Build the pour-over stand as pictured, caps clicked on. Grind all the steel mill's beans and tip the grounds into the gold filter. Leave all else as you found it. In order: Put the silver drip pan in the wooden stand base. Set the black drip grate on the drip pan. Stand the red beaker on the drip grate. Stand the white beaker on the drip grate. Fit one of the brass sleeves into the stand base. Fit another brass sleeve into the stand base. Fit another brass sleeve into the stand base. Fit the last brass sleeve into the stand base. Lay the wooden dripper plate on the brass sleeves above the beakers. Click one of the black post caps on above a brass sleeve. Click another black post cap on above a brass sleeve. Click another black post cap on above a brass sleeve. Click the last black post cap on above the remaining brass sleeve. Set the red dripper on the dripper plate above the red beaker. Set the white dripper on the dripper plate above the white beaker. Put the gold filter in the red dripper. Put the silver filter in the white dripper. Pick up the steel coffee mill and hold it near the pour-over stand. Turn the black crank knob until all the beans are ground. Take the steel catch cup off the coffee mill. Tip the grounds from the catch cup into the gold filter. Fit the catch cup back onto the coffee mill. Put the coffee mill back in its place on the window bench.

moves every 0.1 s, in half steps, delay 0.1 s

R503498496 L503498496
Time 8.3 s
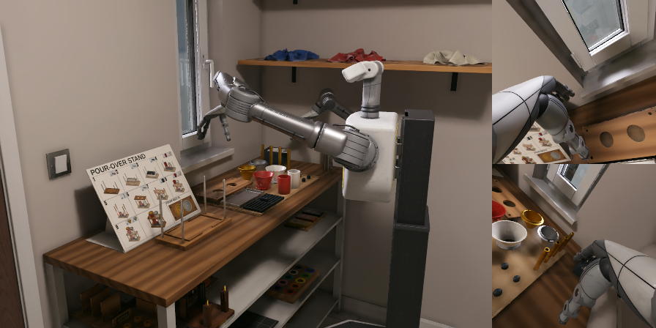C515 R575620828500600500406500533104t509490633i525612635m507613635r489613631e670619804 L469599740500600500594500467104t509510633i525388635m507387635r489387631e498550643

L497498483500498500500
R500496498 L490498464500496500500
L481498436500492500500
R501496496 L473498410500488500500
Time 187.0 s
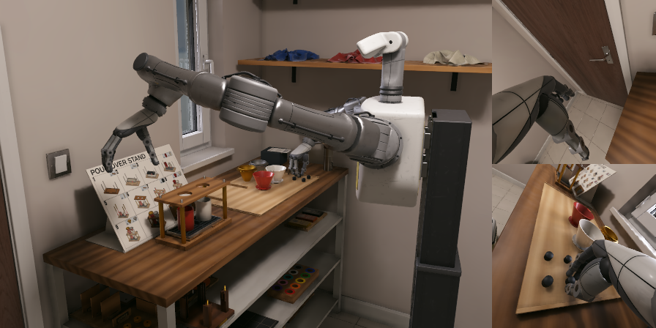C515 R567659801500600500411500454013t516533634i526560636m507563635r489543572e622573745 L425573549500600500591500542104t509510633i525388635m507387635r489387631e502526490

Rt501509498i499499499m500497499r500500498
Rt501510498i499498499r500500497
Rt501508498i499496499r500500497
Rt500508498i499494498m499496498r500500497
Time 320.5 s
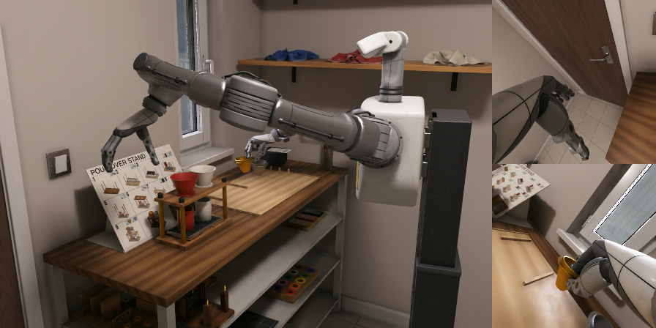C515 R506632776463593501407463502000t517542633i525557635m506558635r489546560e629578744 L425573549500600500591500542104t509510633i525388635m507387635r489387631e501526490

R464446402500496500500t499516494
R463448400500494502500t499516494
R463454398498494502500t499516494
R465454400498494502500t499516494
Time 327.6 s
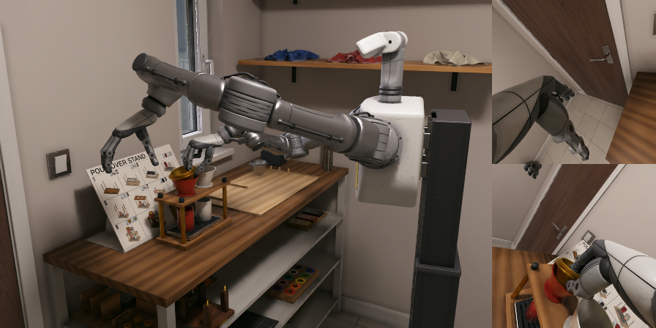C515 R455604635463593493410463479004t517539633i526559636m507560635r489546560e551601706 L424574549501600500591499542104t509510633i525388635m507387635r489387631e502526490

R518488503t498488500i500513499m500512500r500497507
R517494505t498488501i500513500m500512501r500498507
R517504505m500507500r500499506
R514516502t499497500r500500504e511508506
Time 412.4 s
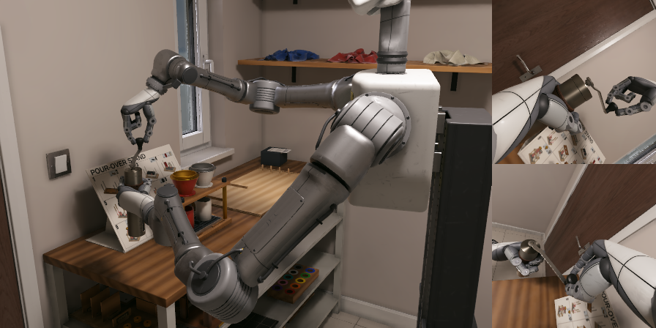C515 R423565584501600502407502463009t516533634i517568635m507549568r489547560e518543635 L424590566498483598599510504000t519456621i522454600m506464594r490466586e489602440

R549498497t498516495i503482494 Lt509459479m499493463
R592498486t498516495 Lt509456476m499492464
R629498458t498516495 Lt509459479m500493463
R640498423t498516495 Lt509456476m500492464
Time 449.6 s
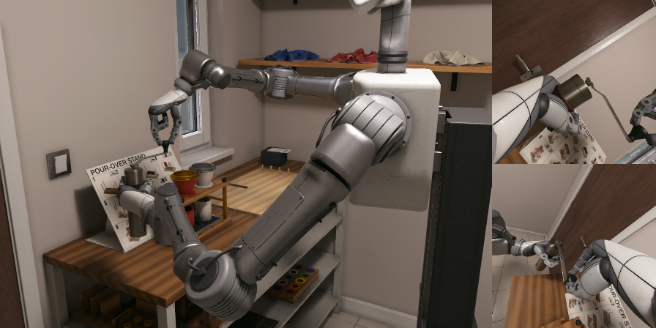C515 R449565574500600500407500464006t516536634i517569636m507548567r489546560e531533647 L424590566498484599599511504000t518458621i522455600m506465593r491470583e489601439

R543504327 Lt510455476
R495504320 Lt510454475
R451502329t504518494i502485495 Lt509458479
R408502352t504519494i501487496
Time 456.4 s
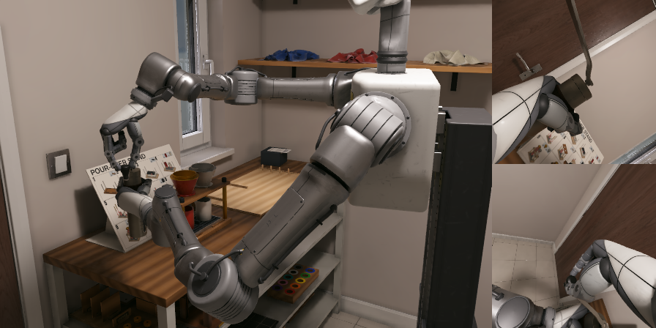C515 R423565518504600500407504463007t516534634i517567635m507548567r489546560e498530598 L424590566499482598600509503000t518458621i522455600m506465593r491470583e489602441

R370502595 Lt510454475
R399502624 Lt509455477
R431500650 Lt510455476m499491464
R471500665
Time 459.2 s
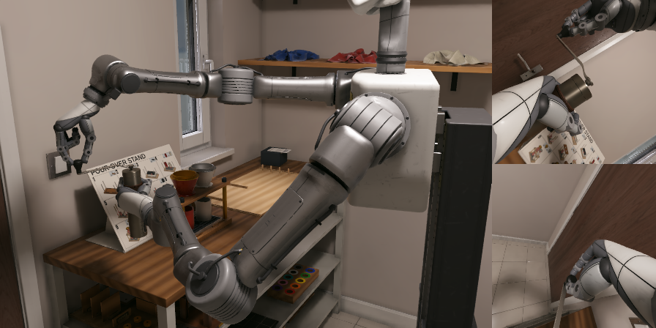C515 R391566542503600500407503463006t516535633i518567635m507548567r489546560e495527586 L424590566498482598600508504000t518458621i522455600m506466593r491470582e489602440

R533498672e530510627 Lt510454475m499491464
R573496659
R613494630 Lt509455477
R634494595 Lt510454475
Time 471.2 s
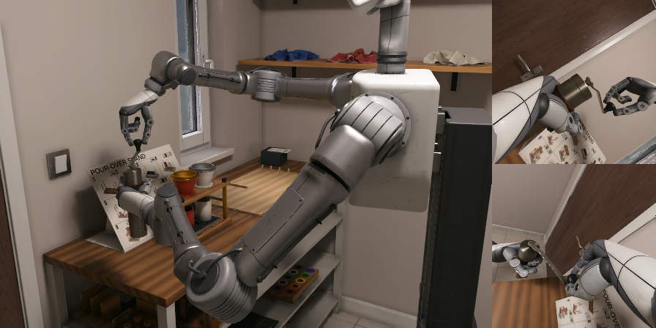C515 R422566585502600500407502463008t516534634i517570635m507547578r489543570e520534637 L424590566497483598599510505000t518458621i522455600m506466592r491471582e489602440

Rt502518494i503482494m500500497r500500497 Lt510455476m499491464
Rt501518494m500500497r500500497 Lt510453475m500490465
Rt501517494m500500497r500500497 Lt509457478m500491464
Rt501517494m500500497r500501497 Lt509456477m500490465
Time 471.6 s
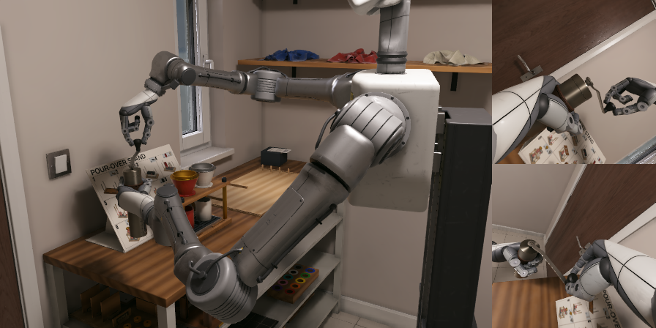C515 R422566585502600500407502463007t516535634i517569635m507547575r489543566e520534637 L424590566497483598599510505000t518458621i522455600m506466592r491471582e489602440

Rt501517494m500500497r500501497 Lt510455476m500491464
Rt501517494m500500497r500501497 Lt510454475m500490465
Rt501516495i502484495 Lt509457478m500491464
Rt501507498i501493498m500500499r500501500 Lt509456478m499490465
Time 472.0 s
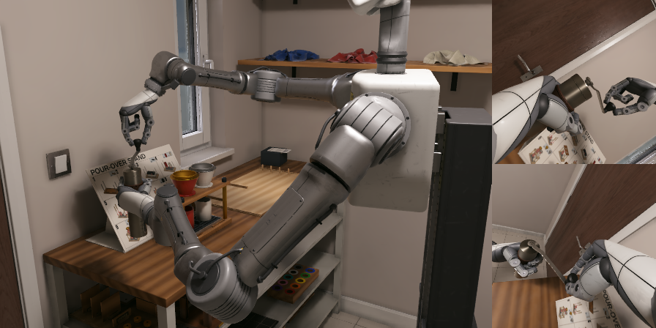C515 R422566585502600500407502463007t516535634i517569635m507547570r489545562e520534637 L424590566497483598599510505000t518458621i522455600m506466592r491471582e489602440

Rt500499500i500501500m500500502r500500502 Lt510455477m499491464
Lt510454475m499490465
Rr500499501 Lt509457478m500491464
Rt500499500i500500499 Lt509456477m500490465
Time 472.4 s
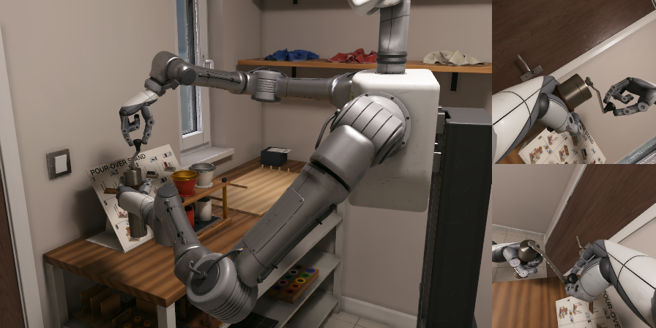C515 R422566585502600500407502463010t516533634i517571635m507547572r489545563e520534637 L424590566497483598599510505000t518458621i522455600m506466592r491471582e489602440

Rt500498500i500501500 Lt510455476m500491464
Ri500502500 Lt510454475m500490465
Lt509457479m500491464
Rt500498500m500500503r500500503 Lt509456478m500490465
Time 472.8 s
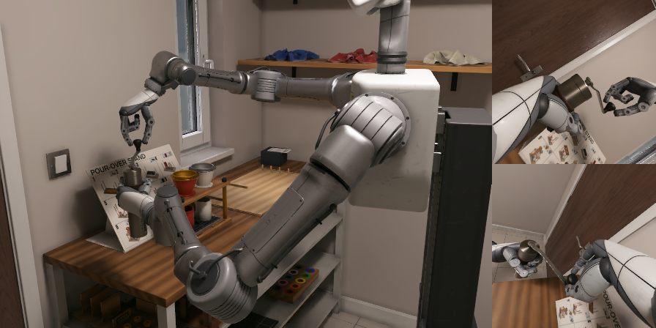C515 R422566585502600500407502463012t515531634i517573635m507547572r489544563e520534637 L424590566497483598599510505000t518458621i522455600m506466592r491471582e489602440

R502496500t500499500i499501500m499500508r500499508 Lt510455476m499491464
Rt500503500i499497500 Lt510453475m499490465
Ri499496500 Lt509457478m499491464
Rt501504500i500496500 Lt509456477m500490465
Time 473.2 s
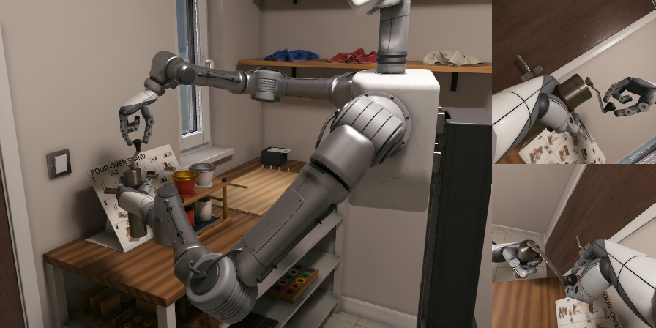C515 R421566585502600500407502463013t515531634i517574635m506547579r489543570e520534637 L424590566497483598599510505000t518458621i522455600m506466592r491471582e489602440

Rt500499500i500495500 Lt510455476m500491464
Rt500504499i501495499 Lt510454475m500490465
Rt501511497i502489497m500500497r500500497 Lt509457478m500491464
Rt502518494i503483494 Lt509456478m500490465
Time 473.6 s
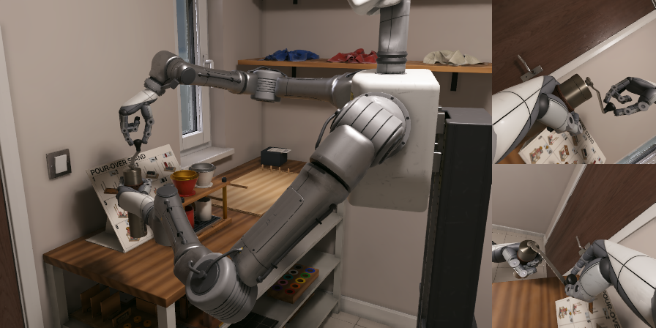C515 R421566585502600500407502463010t516532634i517570636m506547580r489543571e520534637 L424590566497483599599510504000t518458621i522455600m506466592r491471582e489602440

Rt501518494m500500497r500500497 Lt510455477m500491464
Rt502518495i502483495m500500497r500500497 Lt510454475m500490465
Rt502517495m500500497r500500497 Lt509457478m499491464
Rt502517495m500500497r500500497 Lt509456477m499490465
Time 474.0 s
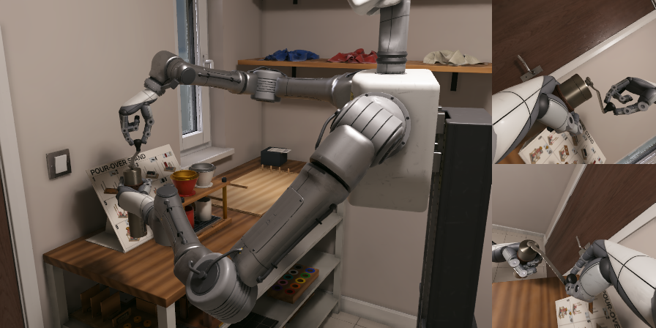C515 R421566585502600500407502463008t516534634i517569635m506547575r489543567e520534637 L424590566497483598599510504000t518458621i522455600m506466592r491471582e489602440

Rt502517495i502483494m500500497r500501497 Lt510455476m500491464
Rt502517495m500500497r500501497 Lt510454475m500490465
Rt502517495m500500497r500501497 Lt509457479m500491464
R504498499t502517494m500500497r500501498 Lt509456478m500490465
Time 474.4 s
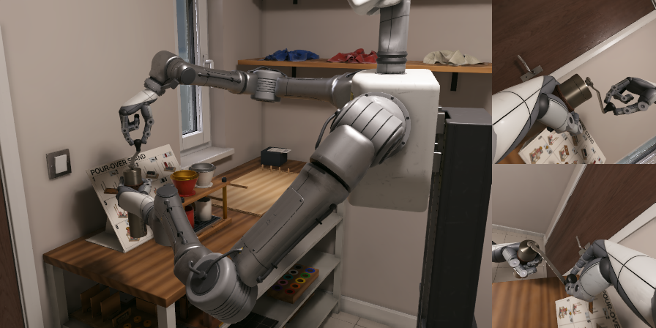C515 R421566585502600500407502463008t516534634i517569635m507547572r489544563e520534637 L424590566497483598599510504000t518458621i522455600m506466592r491471582e489602440

R529498499t502517494m500501497r500501498 Lt510455476m500491464
R561500499t502517495r500501499 Lt510453475
R605498480t502516495r500502499 Lt509457478
R639492449t502516495i503482494e556502549 Lt509456477m499490465
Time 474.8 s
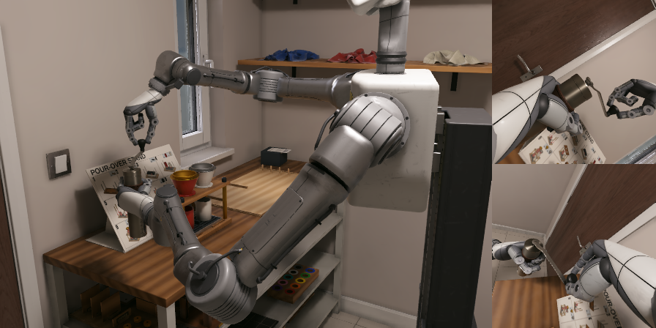C515 R429566584502600500407501463008t516535633i516570635m507548568r489546561e526535644 L424590566498483599599510504000t518458621i522455600m506466592r491471582e489602440

R640490407t502516495e528496523 Lt510455476m499490464e495494505
R616492370t502516495e484496487 Lt510454475m499490465
R571496340t501516495 Lt509457478m500491464
R527494326t501516495 Lt509456478m500490465
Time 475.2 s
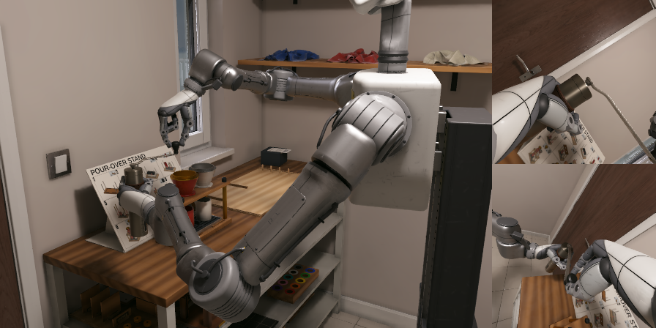C515 R456564564501600500407500464008t516535633i517570635m507548568r489547560e525534643 L425590567498483598599511504000t518458621i522455599m506466592r491471582e489602440

R480496326t501516495 Lt510455477m500491464
R442498335t501516495 Lt510454475m500490465
R403498361t501516495 Lt509457478m500490464
R371500392t501516495 Lt509456477m499490465
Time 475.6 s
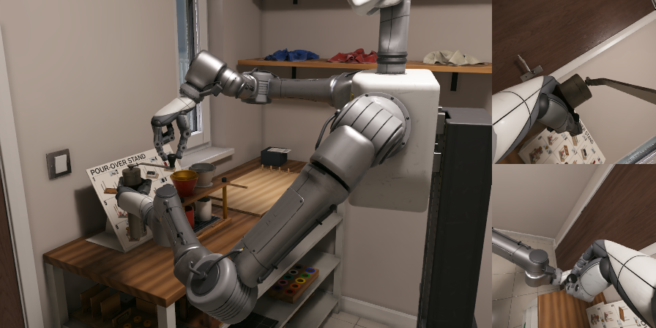C515 R448565530503600501407503463008t516535634i517570635m507548568r489547560e504533615 L424590566498482598599510504000t518458621i522455599m506466592r491471582e489602440

R347502436t501516495e450486379 Lt510455476m499490464
R333504479t502517495 Lt510454475m499490465r501485469
R332504529t502517495 Lt509457479m500491464
R345504574t502518494i502484495 Lt509456478m500490465
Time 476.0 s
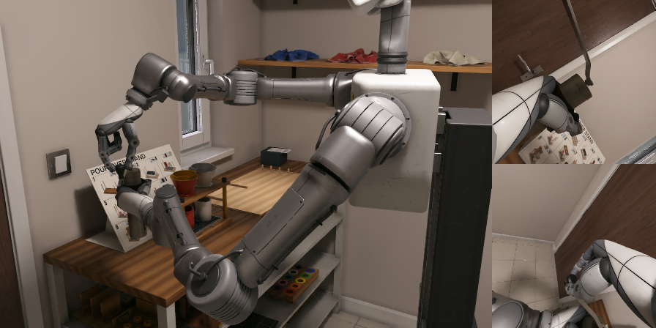C515 R416566518504600501407504463009t516533634i517568635m507548568r489547560e496530591 L423590565498482598600509504000t518458621i522455599m506466592r491471582e489602440

R370504617t502519494i502485495 Lt510455476m500490464
R401502649t502518494 Lt510453475m500490465
R445502671t502519494 Lt509457478m499491464
R491502679t502518494e514502580 Lt509456477m499490465
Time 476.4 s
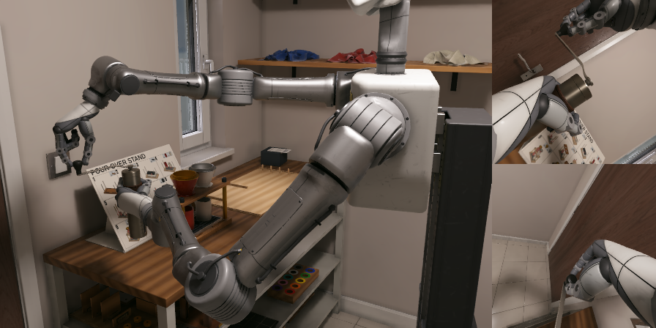C515 R391567541504600500407503463008t516533634i517568635m507548568r489547560e495528585 L424590566498482598600509504000t518458621i522455600m506466592r491471582e488601440

R538500677t502518494 Lt510455476m499490464
R581498665 Lt510454475m500490465
R620496635t502517495 Lt509457478m500490464
R651494600t502517495e602520668 Lt509456478m500490465
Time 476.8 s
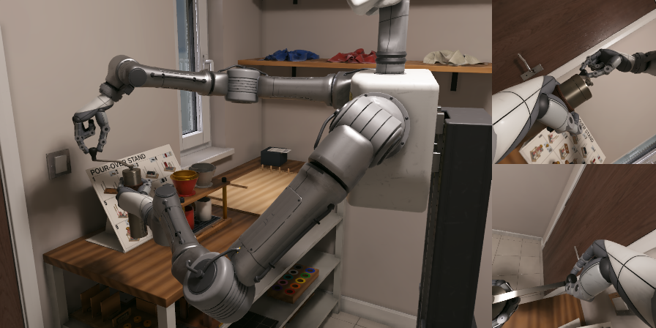C515 R397567572502600500407501463008t516535634i517569635m507548568r489547560e502531611 L424591566498483599600509503000t518458621i522455600m506466592r491471582e488601439

R671492553t502516495i502483495 Lt510455477m500490464
R679492507 Lt510454475m500490465
R668494457 Lt509457478m500490464
R653494415 Lt509456477m500490465
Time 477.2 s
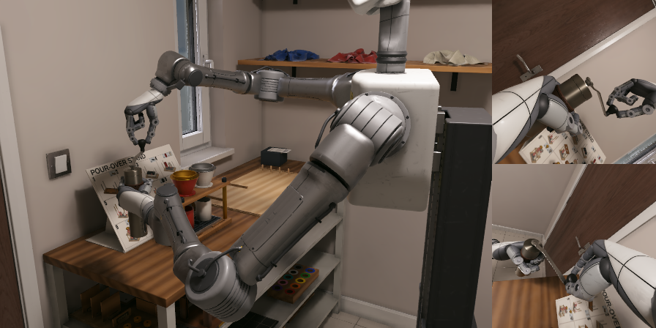C515 R434565584500600500407500463007t516536634i516570635m507548568r489547560e529535646 L424590566498484599599510504000t518458621i522455600m506466592r491471582e489601439

R623494378t502515495i503482494 Lt510455476m500490464
R590496347t502515495e449496456 Lt510454475m499490465
R544496331t502515495e411492417 Lt509457479m499490464
R501496323t502516495e394494386 Lt509456478m500490465e491494503
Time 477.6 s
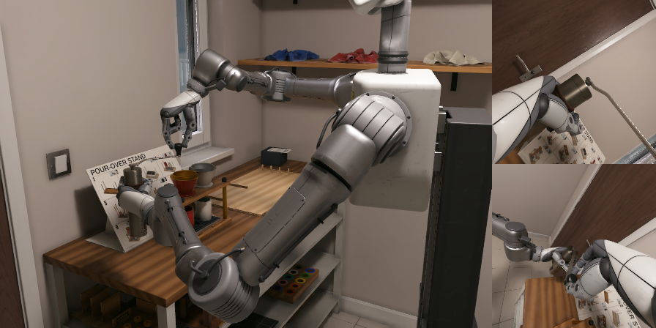C515 R457564558501600500407501464008t516535634i516570635m507548568r489547560e522534639 L424590566498483598599510504000t518458620i522455600m506466592r491471582e489602440

R452496333t502516495e394494365 Lt510455476m500490464
R415500349t502516495i503483495e407494358 Lt510453475m500490465
R380502385t502517494e428496365 Lt509457478m500490464r502484469
R354502419t502517494e445494373 Lt509456477m499490465
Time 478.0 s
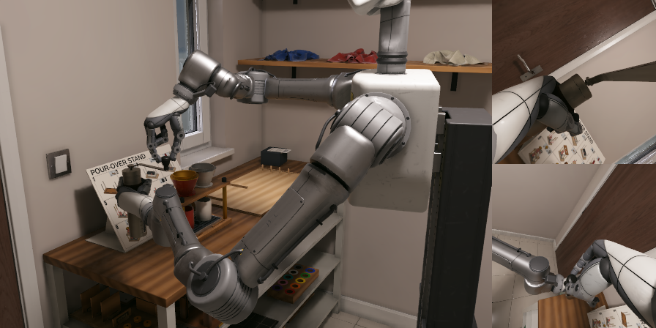C515 R444565525503600501407503463008t516534634i517569635m507548568r489547560e502532610 L424590566498482598599509504000t518458621i522455599m506466592r491471582e489602440

R337504469t502517494e461490389 Lt510455476m499490464
R333506513497500504500t502518494 Lt510454475m499490465
R345504560t502519494i502486495 Lt509457478m500490464
R368504594t502519494 Lt509456478m500490465
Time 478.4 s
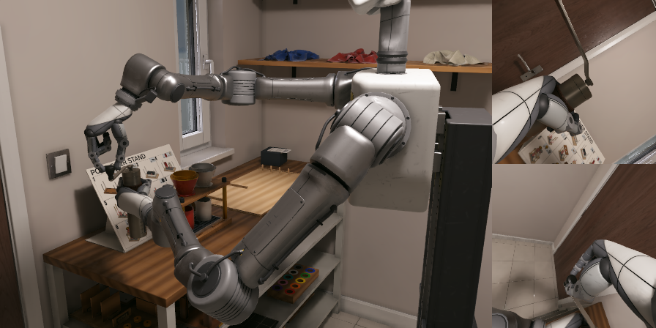C515 R410566520505600501407505463009t516533634i517567635m507548568r489547560e496529588 L423590565498482598600509504000t518458620i522455599m506466592r491471582e489602440

R394504629t502519494 Lt510455477m500490464
R427504658t502519494 Lt510454475m500490465
R469502673t502518494 Lt509457478m499490464
R513500677t502518494i502485495e522510607 Lt509456477m499490465
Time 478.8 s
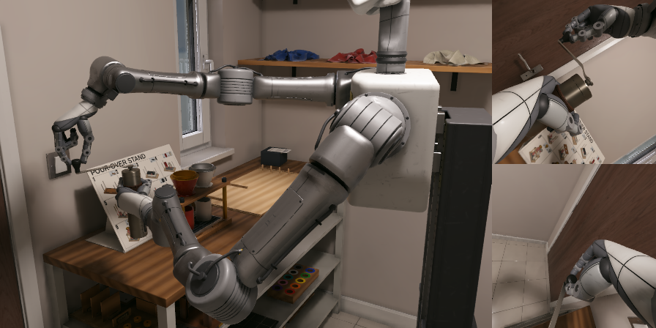C515 R391567542504600500407503463008t516534634i517568635m507548568r489547560e495528584 L424590566498482598600508503000t518458621i522455600m506466592r491471582e489602440

R558498667t502517494e545518658 Lt510455476m499490464e497498504
R598496649t502517495i502484495e570522679 Lt510454475m500490465
R632494617 Lt509457479m500490464
R659492577 Lt509456478m500490465
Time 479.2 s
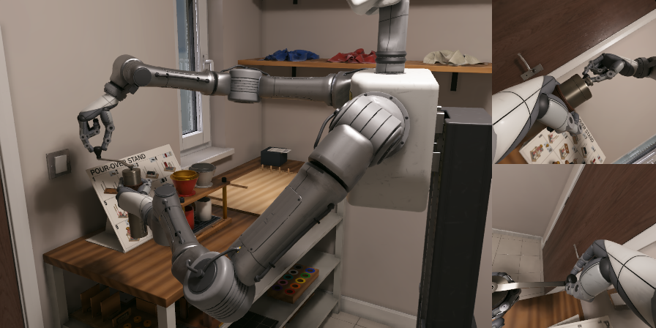C515 R402567578501600500407501463008t516535633i517569635m507548568r489547560e510532624 L424591567498484599600509503000t518458621i522455600m506466592r491471582e488601439

R673492533t502516495 Lt510455476m500490464
R677492487 Lt510453475m500490465
R667492440t502515495i503482494e568502561 Lt509457478m500490464
R644494398t502515495e526496523 Lt509456477m500490465e501500508
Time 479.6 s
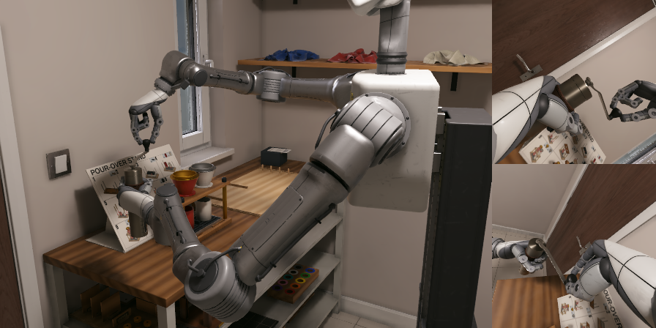C515 R433565584500600500407500463007t516536633i516570635m507548568r489547560e527535644 L424590567498484599599510504000t518458621i522455600m506466592r491471582e488601439

R611494363t502515495 Lt510455476m499490464
R574498336t502516495 Lt510454475m499490465
R527496326t502516495 Lt509457479m499490464
R482498324t502517495i503484495 Lt509456478m500490465
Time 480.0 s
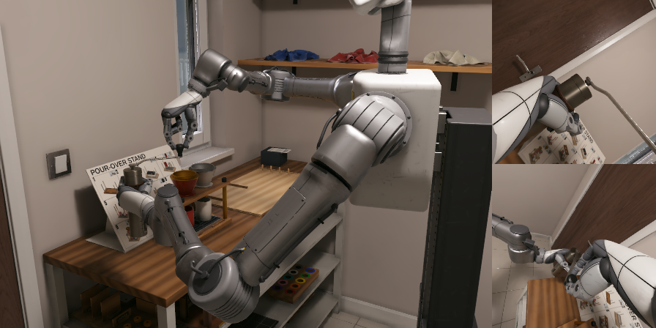C515 R456564559501600500407501464008t516535634i517569635m507548568r489547560e525534642 L424590566498483598599511504000t518458621i522455599m506466592r491471582e489602440

R441498339t502517494 Lt510455476m500490464
R402500363t502515495i502487496e413490359 Lt510453475m500490465
R370502396t502516495i502485496e434490367 Lt509457478m500490464
R344502438t502517494i501484495e451490378 Lt509456477m499490465
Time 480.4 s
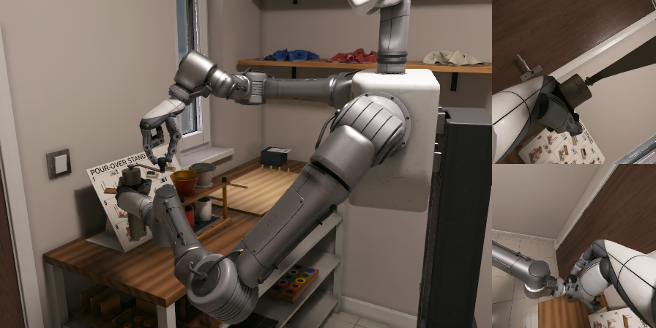C515 R441565523504600501407504463008t516534634i517568635m507548568r489547560e501532607 L424590566498482598599509504000t518458621i522455599m506466592r491471582e489602440

R334504485t502517494e466490394 Lt510455476m499490464
R336506532t502519494i502484495 Lt510454475m499490465
R348506577 Lt509457478m500490464
R376504616 Lt509456478m500490465
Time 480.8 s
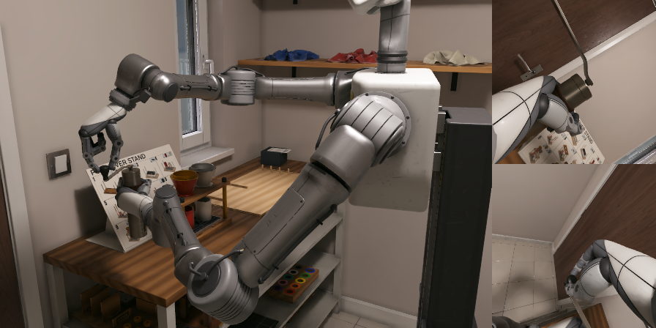C515 R411566519505600501407505463008t516533634i517567635m507548568r489547560e496529591 L424590566498482598600509504000t518458621i522455600m506466592r491471582e489602440

R407502646 Lt510455477m500490464
R446502669 Lt510454475m500490465
R489502677 Lt509457478m499490464
R536500677e534516640 Lt509456477m499490465
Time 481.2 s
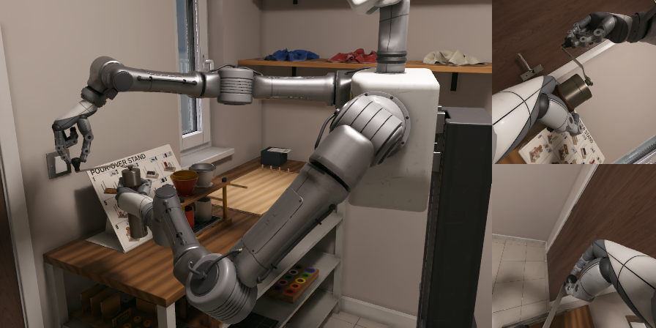C515 R389567550503600500407503463008t516534634i517568635m507548568r489547560e496528591 L424590566498482598600508503000t518458621i522455600m506466592r491471582e488601440

R579498662e558518675 Lt510455476m499490464
R619496633t502518494 Lt510454475m500490465
R636494595 Lt509457479m500490464
R627494549t502517494i503482494 Lt509456478m500490465
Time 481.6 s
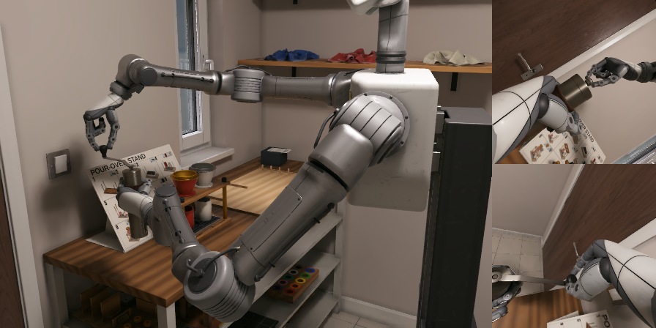C515 R403567578501600500407501463007t516535634i517569635m507548568r489547560e507531620 L424591567498483599600508503000t518458621i522455600m506466592r491471582e488601439

R601498516t502517494 Lt510455476m500490464
R555500500t502517495 Lt510453475m500490465
Rt502517495 Lt509457478
Rt502517495 Lt509456477
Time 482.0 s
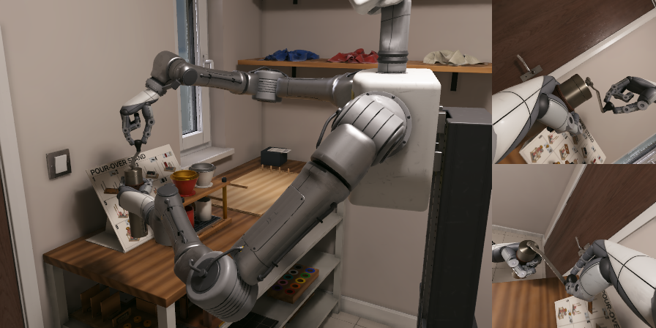C515 R422565585501600500407501463007t516535634i517569635m507548568r489547560e520534638 L424590566498484599599510504000t518458621i522455600m506466592r491471582e489601439

Rt502517494 Lt510455476m500490464
Lt510454475m499490465
Lt509457479i498497457m499490464
Lt509456478
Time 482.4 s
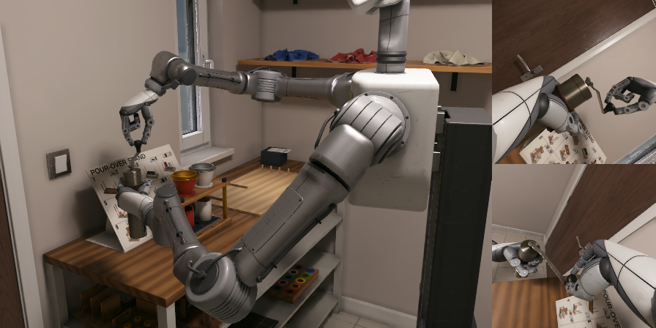C515 R422566585502600500407502463007t516535634i517569635m507548568r489547560e520534638 L424590566498484599599510504000t518458620i522455600m506466592r491471582e489601439

Lt510455477m500490465
Lt510453475m500490464
R525502498 Lt509457478m500490465
R561500499 Lt509455477
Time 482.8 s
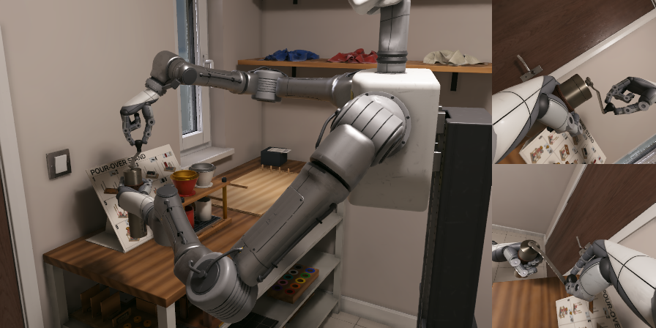C515 R422566585502600500407502463007t516535634i517569635m507548568r489547560e521534638 L424590566498483599599510504000t518459621i522455600m506466592r491471582e489601439

R605498482e550502548 Lt510454476
R639494451e556502549 Lt510453475
R640492409e528500523 Lt509457478i499498457e497498508
R616494370 Lt509455477m500490464
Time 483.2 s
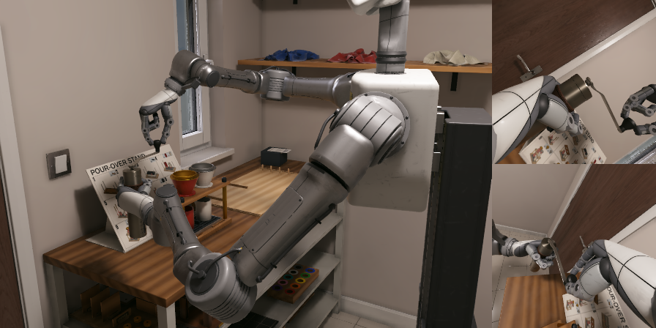C515 R440565581501600500407501463007t516535634i517569635m507548568r489547560e530534646 L424590566498483599599510504000t518459621i522455600m506466592r491471582e489601439

R575498341 Lt510454476m500490465
R529498324 Lt510453475
R482498324 Lt509457478
R441498337 Lt509455477m500490464
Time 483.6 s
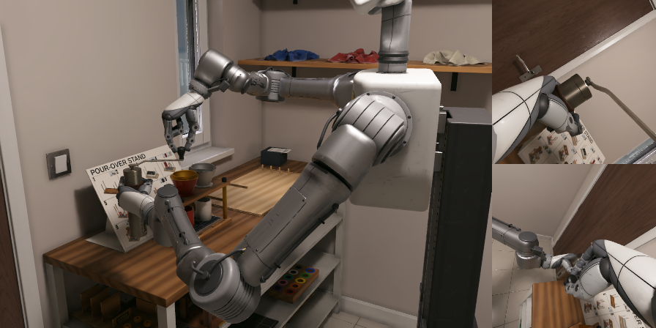C515 R456564546502600500407502463008t516534634i517568635m507548568r489547560e514534630 L424590566498482598599510504000t518458621i522455599m506466592r491471582e489602440

R404500363t502516495i501487496e413488361 Lt510454476m499490465
R372502394t502515496i501489497 Lt510453475m499490464r501484469
R349504437t503517495i502487496 Lt509457478
R334506483t503518494i502485495 Lt509455477m500490465
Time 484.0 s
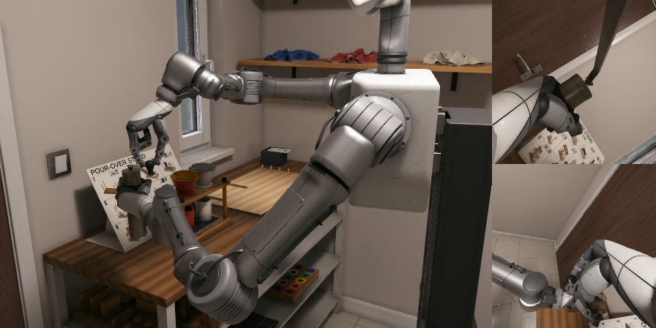C515 R433565519504600501407504463008t516534634i517568635m507548568r489547560e499531601 L424590566498482598600509503000t518459621i522455599m506466592r491471582e489602440

R338506530t503519494i502484495 Lt510454476m500490464
R351506573t503519494e485490426 Lt510453475
R375506612t503519494e491480446 Lt509457478m500490465
R403504645 Lt509455477m499490464
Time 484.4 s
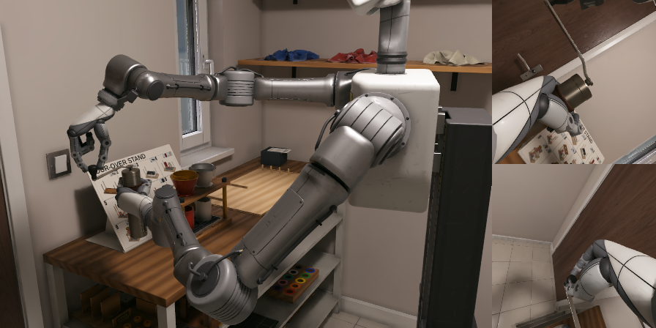C515 R404567523505600500407505463008t516534634i516568635m507548568r489547560e495529587 L424590566498482598600509503000t518459621i522455599m506466592r491471582e489602440

R442502668 Lt510454476m499490465
R487502678 Lt510453475
R530500676e533512634 Lt509457478
R573498663 Lt509455477
